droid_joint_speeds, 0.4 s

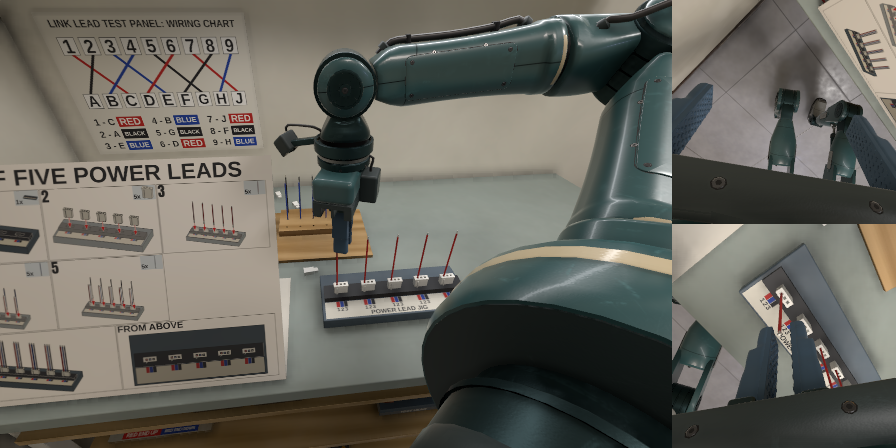R joints -18 118 32 126 119 -83 14, 330 -291 142, -1 0 -100, 54 -84 0, 12. L joints 140 38 -120 85 -53 98 -141, 461 233 269, 0 0 -100, 0 -100 0, 110. Torso joints 259. Base. Head -43 35. Camera 94 -60 404, 60 -55 -58, -68 -73 0

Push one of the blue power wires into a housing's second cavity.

[0.06, 0.07, 0.07, -0.39, 0.15, -0.25, -0.29, 0.89, 0.00, 0.00, 0.00, -0.01, 0.00, 0.00, 0.00, 0.00, 0.000, 0.000, 0.000, 0.000, 0.00, 0.00]
